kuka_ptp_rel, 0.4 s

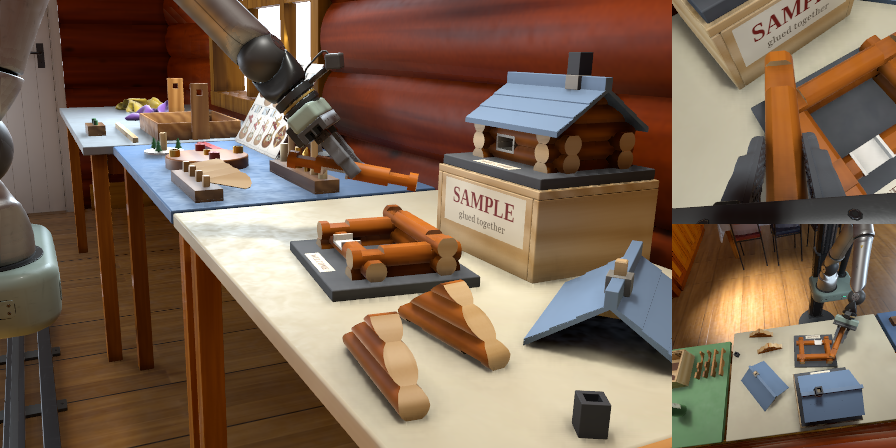R joints -19 18 -25 119 -57 15 -96, 585 -101 130, 54 -37 -75, -57 -82 0, 29. Torso joints 387. Base. Camera 116 -1075 317, 40 88 -25, 91 -41 1

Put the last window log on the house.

PTP_REL {A1 -3.30, A2 6.57, A3 -4.73, A4 -5.29, A5 4.01, A6 14.84, A7 17.71}
GRIP(0.0)
SET_torso({t1 1.3})
